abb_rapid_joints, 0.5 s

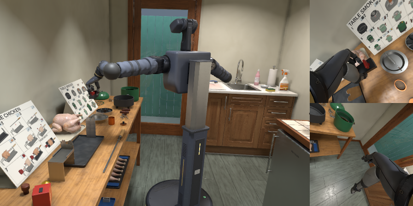R joints 20 65 -8 120 61 -78 21, 491 -350 259, 0 0 -100, 99 17 0, 96, tips 15 -12 123, 21 106 124, 4 106 125, -13 107 122, -28 104 102. L joints 100 109 -102 122 57 -79 70, 347 550 239, -9 -7 -99, -59 -80 11, 17, tips 15 -25 124, 15 -69 125, 7 -45 63, -10 -42 56, -22 -41 51. Torso joints 818. Base. Camera -1151 948 613, 83 -50 -27, -51 -86 4
T_ROB_R: MoveAbsJ [19.7,64.9,-8.1,119.5,61.0,-78.0,21.4], vmax, fine, tool0;
T_ROB_R: g_MoveTo 96.0;
T_ROB_R: Set_thumb [15.0,-12.1,123.1];
T_ROB_R: Set_index [21.1,105.7,124.2];
T_ROB_R: Set_middle [4.0,106.3,125.3];
T_ROB_R: Set_ring [-12.5,106.7,121.6];
T_ROB_R: Set_little [-28.2,104.4,102.2];
T_ROB_L: MoveAbsJ [99.5,108.8,-101.6,122.5,56.6,-79.4,69.9], vmax, fine, tool0;
T_ROB_L: g_MoveTo 17.0;
T_ROB_L: Set_thumb [15.3,-24.7,124.3];
T_ROB_L: Set_index [15.3,-68.8,125.0];
T_ROB_L: Set_middle [6.7,-44.6,62.8];
T_ROB_L: Set_ring [-10.4,-42.3,56.1];
T_ROB_L: Set_little [-21.8,-41.5,51.0];
Set_torso [817.6];
Set_base [0.0,0.0,0.0];

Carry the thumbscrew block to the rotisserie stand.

T_ROB_R: MoveAbsJ [19.4,65.0,-8.0,119.5,61.1,-77.8,21.4], vmax, fine, tool0;
T_ROB_R: Set_thumb [14.9,-12.0,123.1];
T_ROB_R: Set_ring [-12.6,106.7,121.6];
T_ROB_L: MoveAbsJ [99.6,108.8,-101.4,122.6,56.8,-79.8,69.8], vmax, fine, tool0;
T_ROB_L: g_MoveTo 1.7;
T_ROB_L: Set_thumb [19.6,-63.9,107.3];
T_ROB_L: Set_index [22.1,-31.5,108.1];
T_ROB_L: Set_middle [6.7,-44.6,62.7];
T_ROB_L: Set_ring [-10.6,-42.5,55.9];
T_ROB_L: Set_little [-21.1,-40.6,51.6];
Set_base [-13.0,0.0,0.0];
